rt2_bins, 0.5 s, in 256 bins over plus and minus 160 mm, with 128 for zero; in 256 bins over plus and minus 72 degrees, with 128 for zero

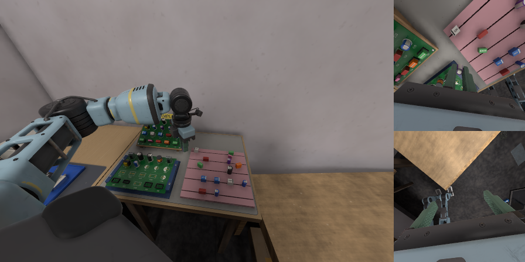R 341 -363 219, 0 0 -100, 0 -100 0, 110. L 513 308 89, 1 1 -100, -47 -88 -1, 14. Base. Head 32 36. Camera 196 46 471, 68 43 -59, 53 -85 0

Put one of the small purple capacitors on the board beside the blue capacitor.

0 128 128 128 128 128 128 0 92 161 128 128 128 220 238 128 128 128 128 128
